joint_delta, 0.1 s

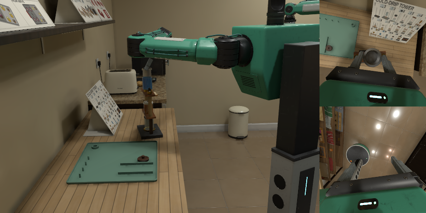R joints 17 116 -4 125 118 -88 29, 375 -445 1349, 0 0 -100, 0 -100 0, 110. L joints 94 44 -89 92 65 -104 108, 681 339 1258, 22 45 -87, 90 -45 0, 57. Torso joints 833. Camera -974 1066 1555, 86 -42 -29, -44 -90 -3

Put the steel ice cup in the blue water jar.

R501500500500500500500500 L497501499503498501503494
